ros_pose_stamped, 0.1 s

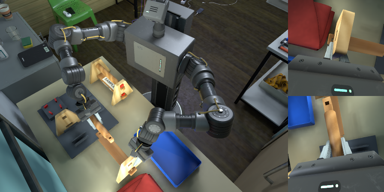R 579 -4 944, 9 49 -87, 98 -18 0, 32. L 611 255 912, 49 -9 -87, -19 -98 -1, 18. Base. Camera 810 467 1880, -45 -34 -83, -60 80 0
right_pose: {position: {x: 0.5791, y: -0.0035, z: 0.9436}, orientation: {x: -0.744, y: -0.617, z: -0.197, w: 0.166}}
right_gripper: {position: 0.0323}
left_pose: {position: {x: 0.6106, y: 0.2546, z: 0.9116}, orientation: {x: 0.962, y: -0.092, z: 0.257, w: 0.021}}
left_gripper: {position: 0.0177}
base: {forward: 0.0000, left: 0.0000, turn_left: 0.000}

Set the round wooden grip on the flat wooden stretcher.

right_pose: {position: {x: 0.5941, y: 0.0451, z: 0.9494}, orientation: {x: -0.743, y: -0.615, z: -0.200, w: 0.169}}
right_gripper: {position: 0.0000}
left_pose: {position: {x: 0.6101, y: 0.2544, z: 0.9127}, orientation: {x: 0.961, y: -0.091, z: 0.258, w: 0.025}}
left_gripper: {position: 0.0014}
